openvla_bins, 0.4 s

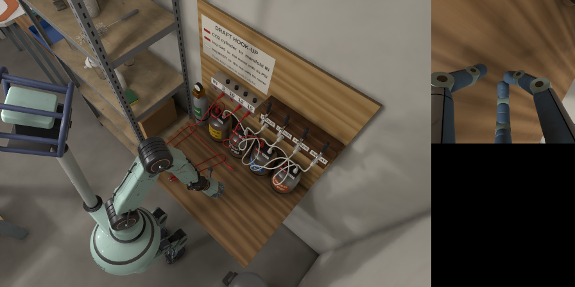R 25 252 1456, 51 32 80, 70 38 -60, 20, tips 0 -34 147, 8 5 147, -8 5 147. Base. Camera 1444, 0 -49 -87

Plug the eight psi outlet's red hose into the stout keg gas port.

135 104 137 146 164 181 36 128 128 128 128 128 128 128 128 128 128 128 128
